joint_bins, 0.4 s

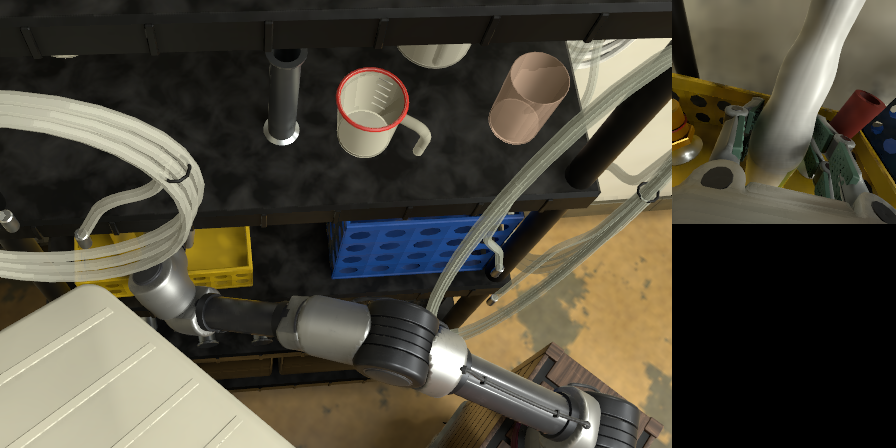R joints -22 57 67 -79 66 118, 1101 15 100, 57 -73 -37, -79 -62 1, 60. Camera 592 395 1458, 16 -34 -93, -78 -62 9

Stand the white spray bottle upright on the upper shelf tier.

126 114 129 135 129 112 113
